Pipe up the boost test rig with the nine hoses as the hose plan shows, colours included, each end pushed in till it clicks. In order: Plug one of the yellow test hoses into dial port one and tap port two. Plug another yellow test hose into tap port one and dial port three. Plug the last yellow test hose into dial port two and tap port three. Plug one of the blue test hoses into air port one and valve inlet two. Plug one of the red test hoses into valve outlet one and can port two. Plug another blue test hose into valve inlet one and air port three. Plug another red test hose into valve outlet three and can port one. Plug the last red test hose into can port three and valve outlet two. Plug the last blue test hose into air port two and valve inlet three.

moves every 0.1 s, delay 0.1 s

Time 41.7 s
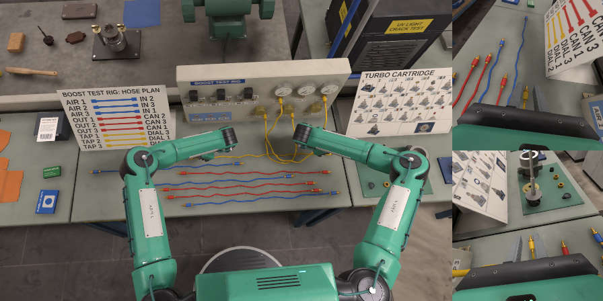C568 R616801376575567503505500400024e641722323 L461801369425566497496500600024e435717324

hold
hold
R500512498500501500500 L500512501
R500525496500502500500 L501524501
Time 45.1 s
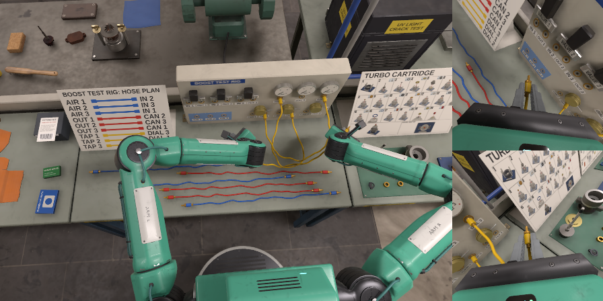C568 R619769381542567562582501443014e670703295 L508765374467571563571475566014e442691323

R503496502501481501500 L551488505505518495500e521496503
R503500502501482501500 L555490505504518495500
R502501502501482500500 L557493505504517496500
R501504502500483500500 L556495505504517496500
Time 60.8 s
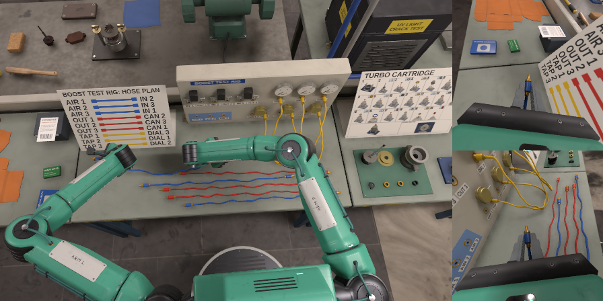C568 R510785365568566532542500409014e553706333 L375785357431568523529497596014e373708271

R506474509500482500500 L530476510502519499500
R505474509500482500500 L530476510501519499500
R505474509500482500500 L530477510501518499500e498492494
R504476509500481500500 L532479510502518499500e500491497
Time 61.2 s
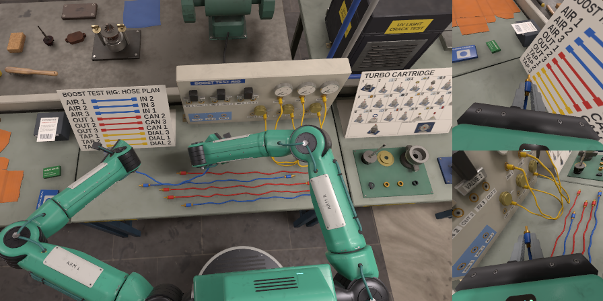C568 R511774370557566549565500424014e561694333 L387776362441569542554495584014e371705267

R503478508500482500500 L535481509502518499500
R503480507500482500500 L539484509502519499500
R502482506500481500500 L542488508501519498500
R501486505500481500500 L547493508501519498500
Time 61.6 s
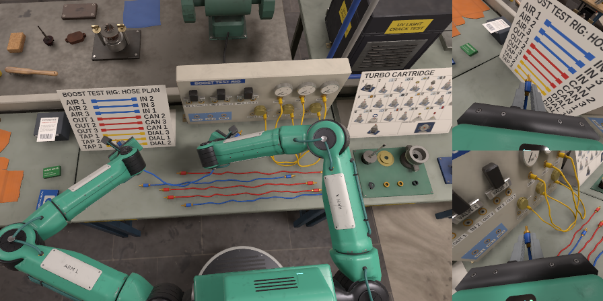C568 R512765374539566564585500448014e572682333 L404768367458568560577492563014e371702266

R500488504500482500500 L550496507502519499500e506496513
R500491504501482500500 L553500506502518499500e508496517
R499493503501482500500 L556503506501518499500e510497521
R498495502500482500500 L557506506501518499500e512501524
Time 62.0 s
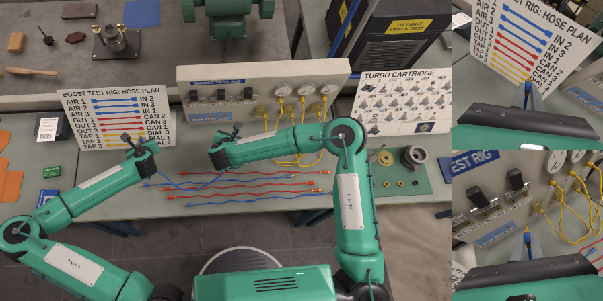C568 R512761376521566573596500473014e581677332 L426768370477567570591489540014e374701272

R496495503500483500500 L557507507502518498500e513502525
R493498506500484500500 L554512509501516498500e518504530
R489501509500486500500 L551517513501514499500e520507533
R484504514500489500500 L545524518501511499500e523512535
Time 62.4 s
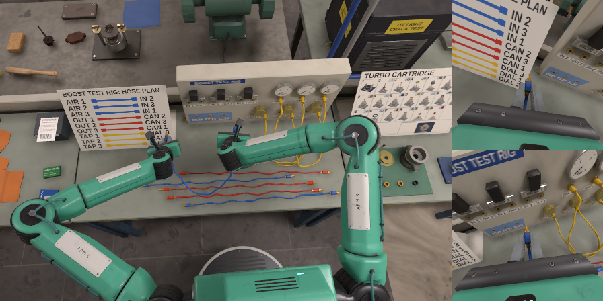C568 R509760378505566575600499494014e586675331 L447773374493566574597487520014e379701281

R479506517500492501500 L539529522501508499500e525517535
R475509519500495501500 L533533524501506500500e528520535
R474510521500497500500 L528535525e529522533
R476510521500498500500 L524534525501502500500e528522529
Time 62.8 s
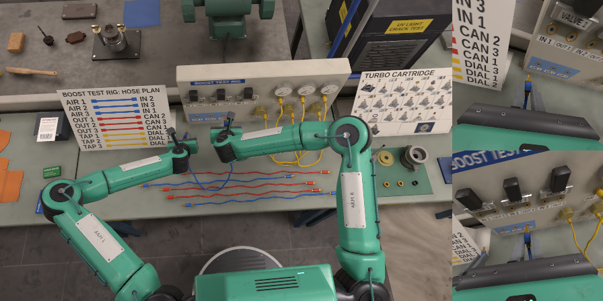C568 R499764386497566575600500504014e582680333 L462786384502566575599487509014e389707296

R479508520500498500500 L521530524
R485506518 L514520521500501500500
R492504516501499501500 L507511517
R497503515 L501505516
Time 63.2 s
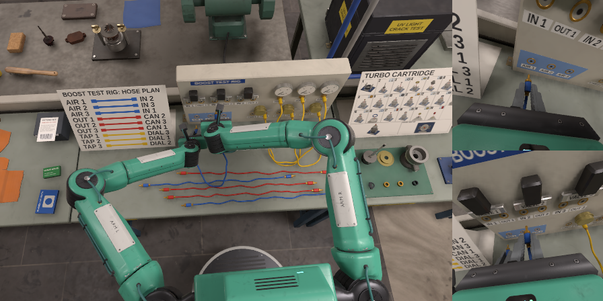C568 R491768395496566575600499506014e574686334 L470797394504566575599486507014e400715306

R500501514 L500503514
R501501509 L499500509
hold
hold
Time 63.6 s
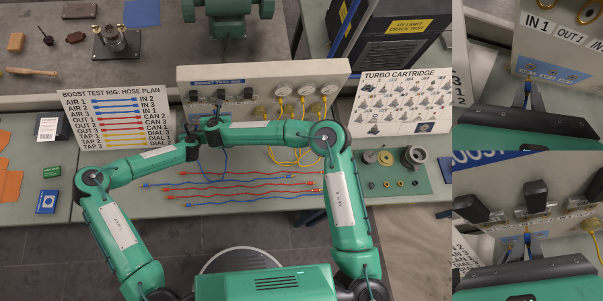C568 R490769400495566575600500507014e573689335 L470799399504566575599486507014e403717308

hold
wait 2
R501498498 L501499498
hold
hold
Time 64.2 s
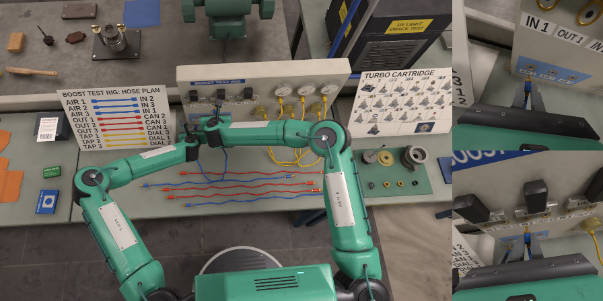C568 R490769400495566575600500507014e573689335 L470799399504566575599486507014e403717308

hold
L501499499
L501499500
R502499503499500500500 L502498503500501500500
R503499507499499500500 L502498506
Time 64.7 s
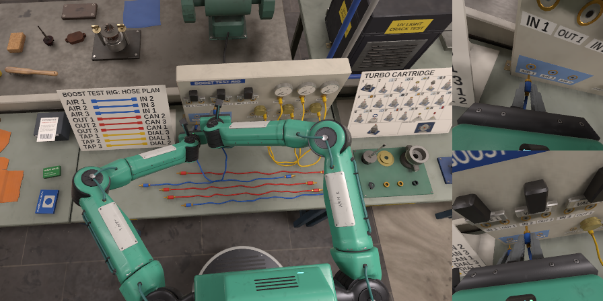C568 R490769400495566575600500507014e573689335 L470799399504566575599486507014e403717308

R502499509 L501498509501501500500
R502499509 L501498510
R501499508 L500498510
R500498507 L500498508
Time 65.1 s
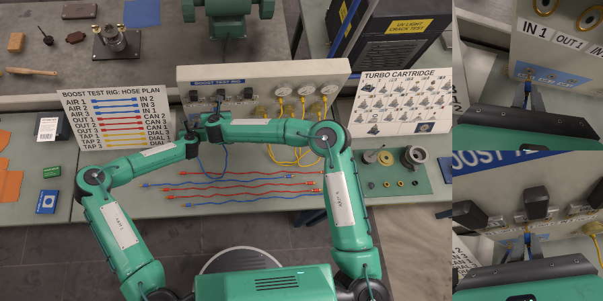C568 R490769404495566575600500508014e573690335 L470798403505565576599486506014e405717309

R500498506 L500499507
R501499505 L501499506
R501499506 L500499507
R501499508 L500499509
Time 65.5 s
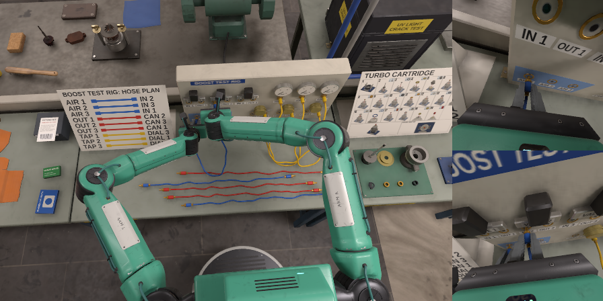C568 R490769406495567574600500508014e572691335 L469798405505565576599486505014e406717310

R501499507 L500499507
hold
hold
R501499507 L500499508
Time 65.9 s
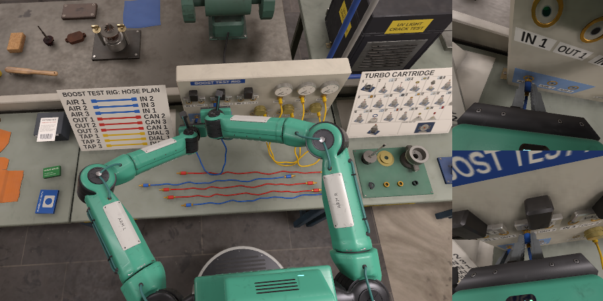C568 R490769408495567574600500508014e572692335 L469798406505566575599486505014e407717311

R500499511 L500499510
R500499513500500500500 L500499513500500500500
R500499515 L499498515
R500499512502500501500 L500499511502500500500
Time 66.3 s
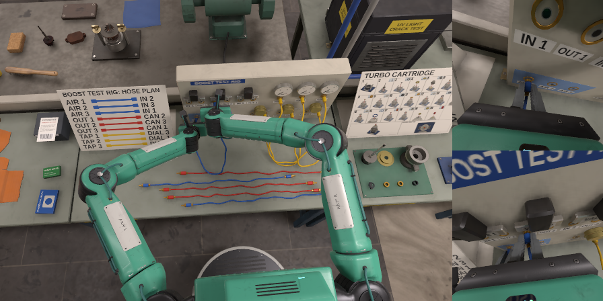C568 R490769409495568573600499507014e571693335 L469798408505566575599486506014e408716312

R501499510504500501500 L500499510504499500500
R501499506 L500499506
R501498501 L500499501502500500500
R501498499 L501499498
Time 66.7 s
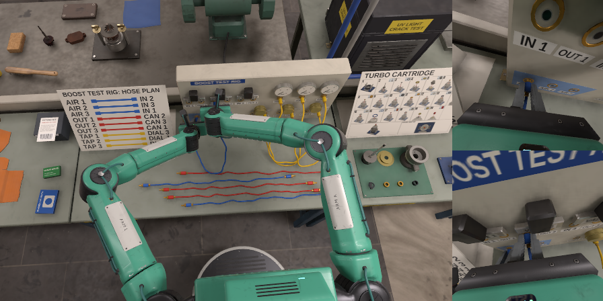C568 R490769409495567574600499507014e571693335 L469798408505566575599486506014e408717312

R502498497501500500500 L501499497
hold
hold
hold
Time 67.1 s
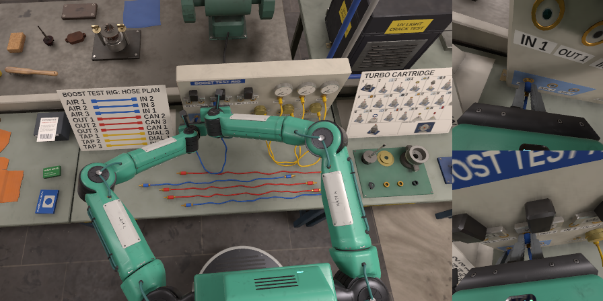C568 R490769409495567574600499507014e571692335 L469798408505565576599486506014e407717311

hold
R501498499 L501498499e504497503
R501498501500500500510e497503500 L501498501500500501510
R501498501500500500506e496500500 L501498501500500501506
hold
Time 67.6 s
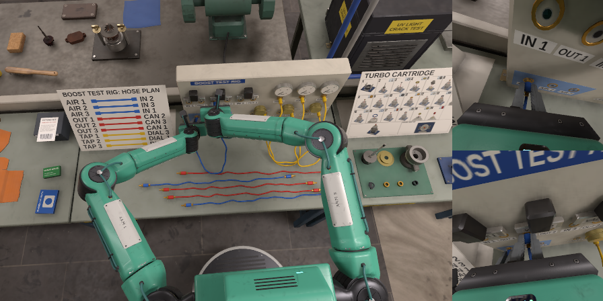C568 R490769409495567574600499507019e571692335 L469798408505565576599486506023e407716311

hold
hold
hold
hold
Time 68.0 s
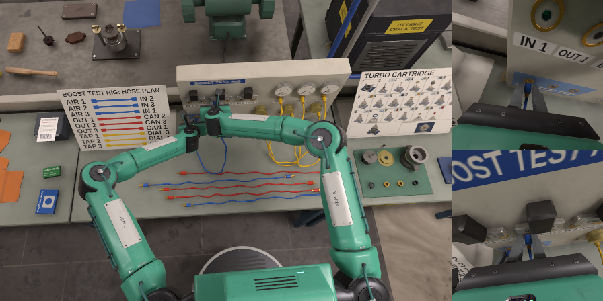C568 R490769410495567574600499507020e571692335 L469798408505565576599486506020e408715312

hold
R503490488 L500490488
R505482477500500500504 L499480477500500500505
R512479470 L496472469
R521483467 L494470466500500501500
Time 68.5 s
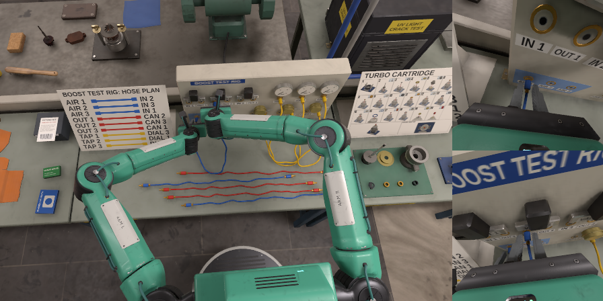C568 R491765405495567574600499507024e573688335 L469795404505565576599486506024e404713309

R531488466 L492468463499500502500
R539492465 L491466461499499502500
R543494464500501500500 L489465460499498503500
R545495464500503500500 L489467461499497503500
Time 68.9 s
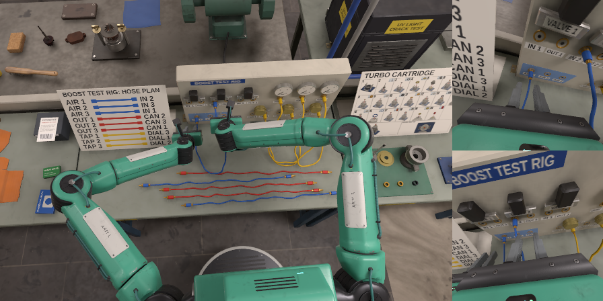C568 R502760391495566575600499508024e586678333 L465781389503565575599488506025e394705300

R547496467500507500500e532487492 L490472465499494502500
R550499472499510500500e530488491 L491477470499491502500
R553501477499514500500 L492484476499487502500
R556503482500517500500 L493489481499484501500e506491505
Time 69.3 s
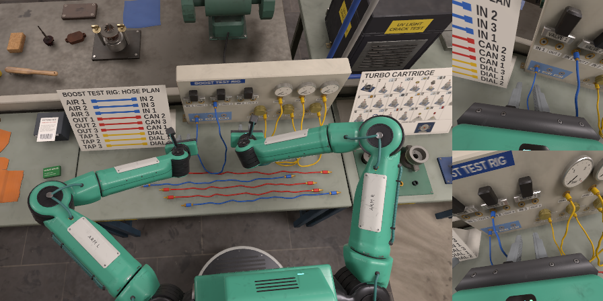C568 R521758377501566575600500499024e600672329 L460769374495566575599491514025e388698292

R556505485500519500500 L495493485499483501500
R555505486500520500500 L496495487499482501500
R554506486500521500500 L496498486499481501500
R552507486499520500500 L496499487499481501500
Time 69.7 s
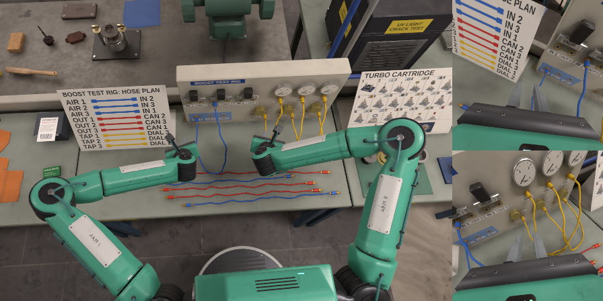C568 R544760371519566572596500474024e611671326 L458766367477567570592493537025e391695295

R550508487499520499500e524513498 L497500487499481501500
R547509487500520499500e525521500 L498502488499482501500
R544512488500520500500 L499506489499482502500
R541514489500520500500 L500509489499481501500
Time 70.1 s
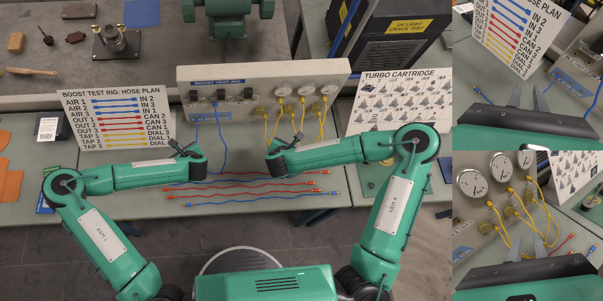C568 R567764365541567562583500444024e625678325 L456767361456568559577495564025e399696303

R538515489500520500500 L500511489499481501500
R535516489500520499500 L500513490499482501500
R533518489500520499500 L502515490500482501500
R532519489500520500500 L502516490500482501500e522507516
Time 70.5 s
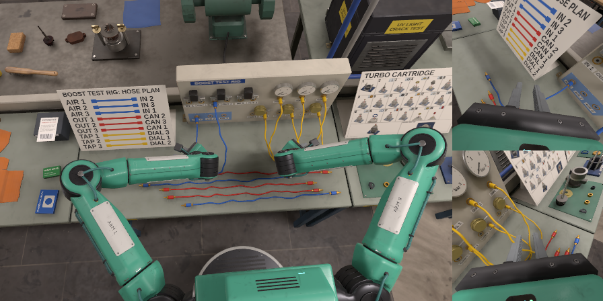C568 R582770361556567549566500425024e629683325 L456771358442568545559497580025e405700308

R531520489500520500500 L502517490499482501500e525501516
R531520489500520500500 L503516490499482501500e526498515
R530520490500519500500 L503518490499482501500e525502514
R528522490500519500500 L502520491499482501500e518510511
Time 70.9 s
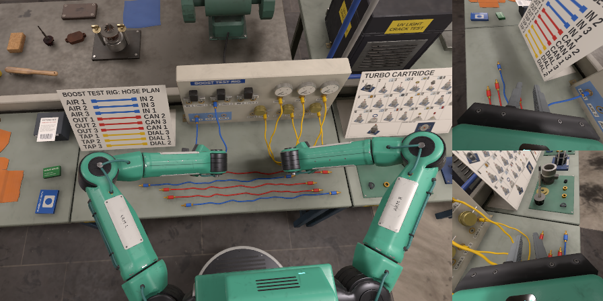C568 R597780357569567528538500407024e635692324 L457780353431567525533498595025e417702316

R526528491500519500500 L499526492499482500500e514521509
R523534493500519500500 L495534493500482500500
R516536497500516500500 L492537496500485500500
R511535499500513500500 L491535498499488500500
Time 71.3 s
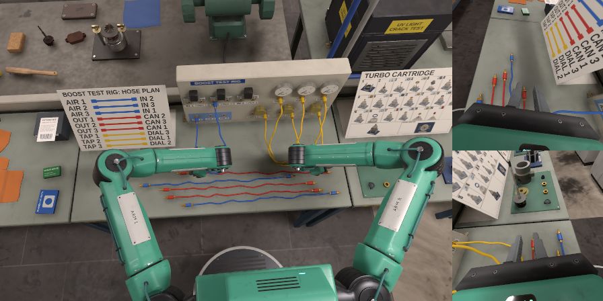C568 R608793354574567508511500401024e637702325 L456793351426567505507499600025e421712319

R505521499 L494521498500493500500
R501506498501502500500 L497507498
hold
hold
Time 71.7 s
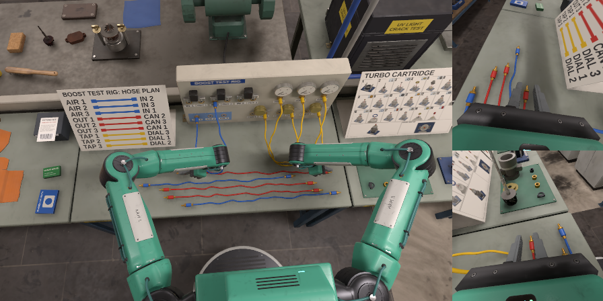C568 R610801354575566501502500400024e637706326 L454801351426567498498500600025e422716319

hold
hold
R499499500 L500500500
R498499500 L499500500
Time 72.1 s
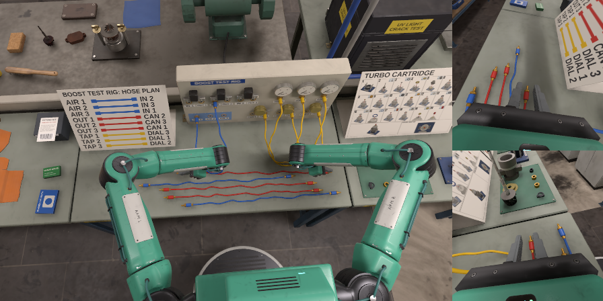C568 R610801354575567502502500400024e637706326 L454801351426567499498500600025e422716319

hold
L499499499
hold
hold
R499512497 L501511500
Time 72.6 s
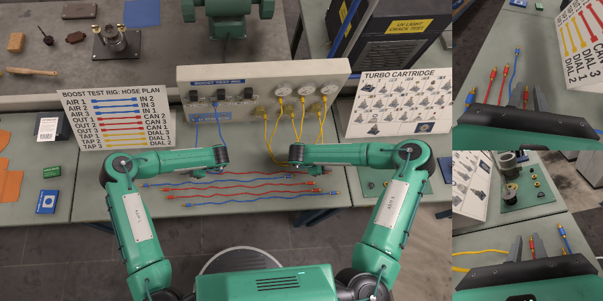C568 R609801354575567502502500400024e636706326 L454801351426567499498500600025e422716319

R499525496e490514507 L503522501
R499531496 L503528501
R499528498 L501526501500500500500
R499523497 L500523499
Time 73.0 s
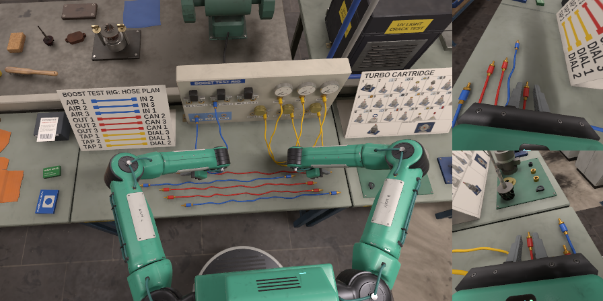C568 R609811353575566501502500400024e633713328 L455810352426567498498500600025e426722320

R499514499e499517500 L500514499
R500506499 L500507498
hold
R500500499
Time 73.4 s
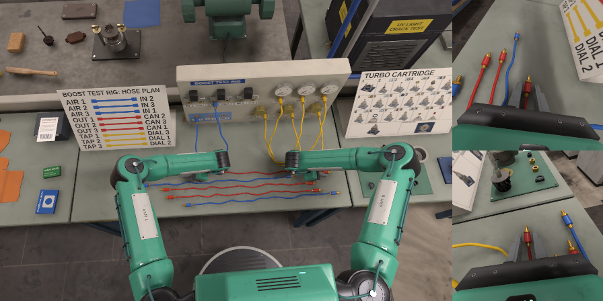C568 R609816353575566502502500400024e633717328 L455815352426567498498500600025e427725320

R500500499500501500477 L500500499500500500475
hold
hold
hold
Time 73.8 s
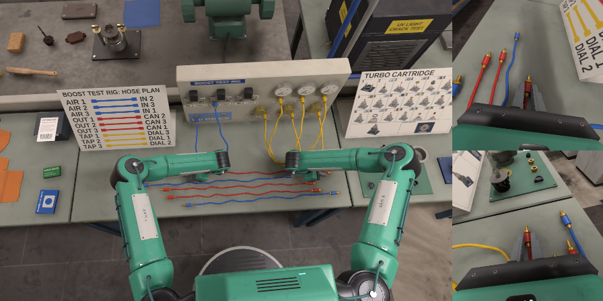C568 R609816352575566501501500400014e633717328 L455815352426567498498500600014e427725321

hold
hold
R496482499500496501500 L503483500500503500500
R491463499500492501500 L508465500500507500500
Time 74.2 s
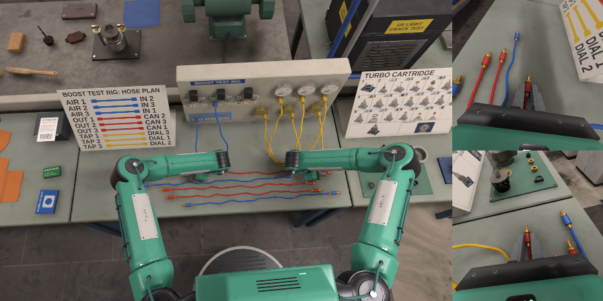C568 R608814353575567502503500400014e633715328 L456814352426567499499500600014e427724321

R488450500500489500500 L511451501500510500500
R487447501500488499500 L510448501500512500500
R486451507500485499500 L508452507500514500500
R486460513500482499500 L505460511500516500500
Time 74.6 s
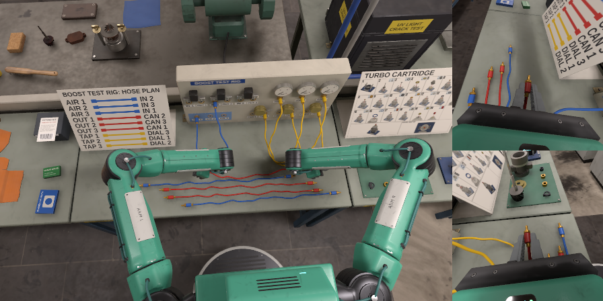C568 R603793354573567516522500402014e636702326 L460793353427567513517500598014e424709320

R487468518500481499500 L503466514500518500500
R488473520500481500500 L502471515500518500500
R489476519500481500500 L501474514500518500500
R489476519501480500500 L501474514501518500500
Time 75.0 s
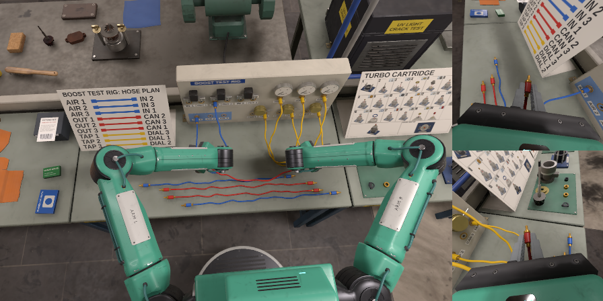C568 R598781363565567536548500412014e637692324 L461780360433567532543500590014e421698318

R488476519501480500500e509491492 L501474514501518500500
R487476519500480500500e512495491 L502475514500518500500
R486479518500481500500e512498492 L503477514500518500500
R486482517501481500500e513504492 L504479513501518500500
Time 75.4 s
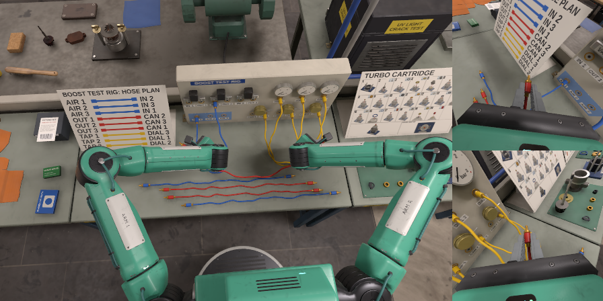C568 R593773370554567551569500428014e640689321 L462771366442567547563499578014e417691314

R484485515501480500500e513504492 L505481511501518500500
R483489512500480500500 L506484509500518500500
R480493510500481500500 L508486507500519500500
R478497507501481500500 L508488506500519500500
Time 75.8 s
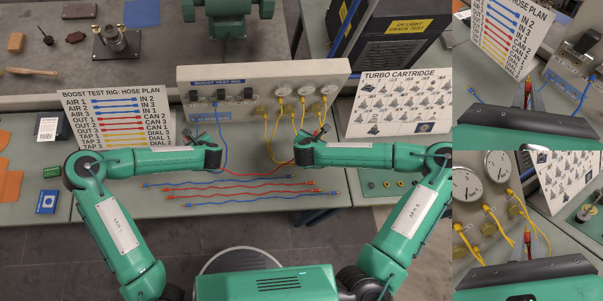C568 R585767377535566566589500453014e646689317 L465763371459566563583499555014e410684308

R477501505501480500500 L509491505500518499500
R476504504500480500500 L511493504500518499500
R475508504500481500500 L512495504501518500500
R474512506500481500500 L512497507501518500500
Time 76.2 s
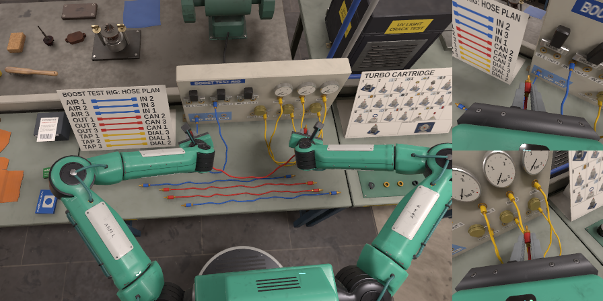C568 R576769379517566573597500477014e647689316 L469760373475566571594499534014e405683304

R474522514500482500500e497523508 L512500514500516500500
R475532522500484500500e492530512 L512504522500514499500e502504503
R481540527500489500500 L511508528500510499500e508505508
R486542529501494500500 L508509531500506500500
